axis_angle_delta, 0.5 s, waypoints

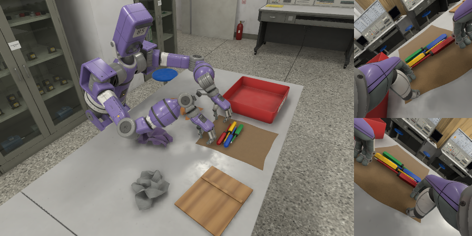R 655 -88 816, 0 0 -100, 100 1 0, 31, tips 15 24 124, 21 70 125, 4 70 125, -12 71 121. L 655 93 816, 0 0 -100, -100 -1 0, 31, tips 15 -24 124, 21 -70 125, 4 -70 125, -12 -70 122. Base. Camera 1009 -853 1543, -45 67 -59, 84 54 -4

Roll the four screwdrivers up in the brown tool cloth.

right position: 0.0 0.0 0.0; gripper: 3.1; thumb: 0.0 0.0 0.0; index: 0.0 0.0 0.0; middle: 0.0 0.0 0.0; ring: 0.0 0.0 0.0
left position: 0.0 0.0 0.0; rotation: -0.15 -0.34 -0.93 0.5; gripper: 3.1; thumb: 0.0 0.0 0.0; index: 0.0 0.1 0.0; middle: 0.0 0.0 0.0; ring: 0.0 0.0 0.0
base: 0.0 0.0 0.0
